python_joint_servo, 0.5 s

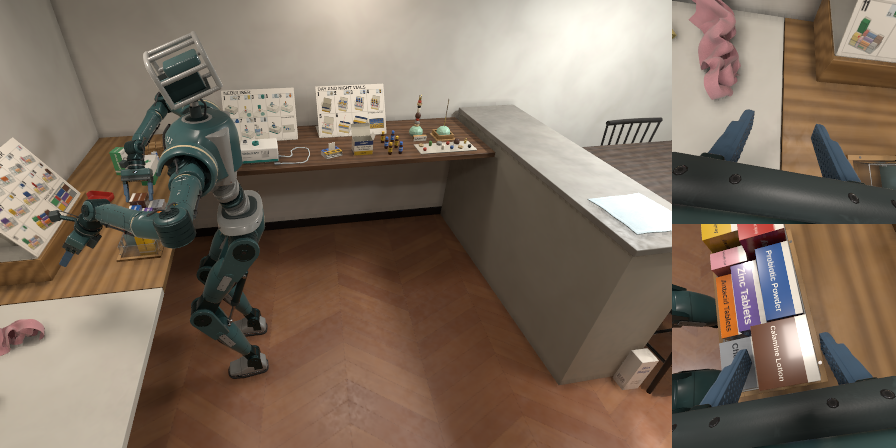R joints 95 58 -117 128 -85 38 -29, 336 -99 910, 0 58 -82, 100 1 0, 79. L joints 64 97 -71 135 -117 51 41, 411 349 993, 63 -9 -77, -14 -99 0, 66. Torso joints 400. Base. Camera -227 1397 1776, -14 -80 -58, -99 16 1
right.servo_j([1.662, 1.007, -2.039, 2.238, -1.482, 0.665, -0.505])
right.gripper.move(0.079)
left.servo_j([1.122, 1.694, -1.235, 2.362, -2.048, 0.886, 0.712])
left.gripper.move(0.066)
torso.move(0.400)
base.move(0.000, 0.000, 0.000)

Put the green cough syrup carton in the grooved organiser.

right.servo_j([1.775, 1.106, -2.003, 2.254, -1.392, 0.745, -0.455])
left.servo_j([1.120, 1.694, -1.239, 2.361, -2.054, 0.882, 0.715])
torso.move(0.401)
